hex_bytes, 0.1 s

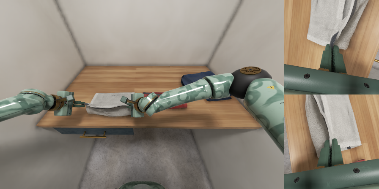R -74 427 328, -53 68 50, 0 -59 81, 3. L -339 422 334, 27 78 56, -1 58 -81, 4. Base. Head 0 46. Camera 1325, 0 72 70, 100 0 0

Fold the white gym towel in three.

800800800800800800FE8800800800800800800FAE88D7FA800800800
